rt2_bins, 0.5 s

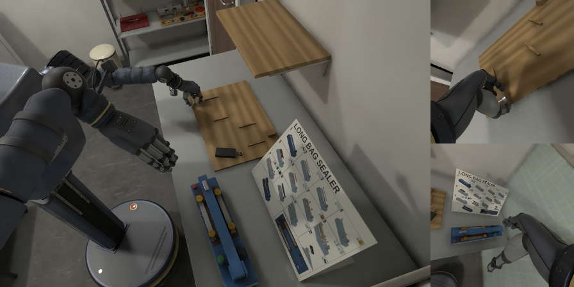R 440 29 439, 0 0 -100, 100 0 0, 96, tips 15 -12 123, 21 106 124, 4 106 125, -13 107 122, -28 104 102. L 283 588 30, 0 0 -100, -82 -57 0, 19, tips 15 -23 124, 15 -71 126, 6 -44 74, -10 -40 66, -21 -39 60. Camera 728 -245 931, -24 55 -80, 95 30 -8

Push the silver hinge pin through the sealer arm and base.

0 128 128 128 128 128 128 0 128 128 128 128 128 128 128 128 128 128 128 128 128 128 128 128 128 126 128 128 128 225 128 124 128 128 133 128 128 128 128 128 128 128 128 128 128
